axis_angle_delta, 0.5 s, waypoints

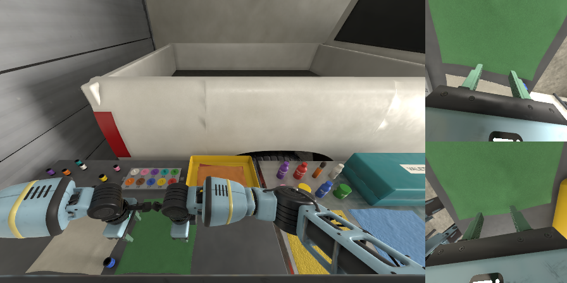R 314 96 57, 0 0 -100, 100 0 0, 58. L 316 290 57, 1 1 -100, -100 2 -1, 58. Base. Head 0 40. Camera 122 0 635, 77 0 -64, 0 -100 0

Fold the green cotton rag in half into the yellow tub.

right position: 0.4 -0.2 -4.2; rotation: 0.77 0.64 0.00 0.3
left position: 0.0 -0.1 -4.3; rotation: 0.72 0.66 0.22 0.1
base: 0.0 0.0 0.0
head: -0.1 0.0
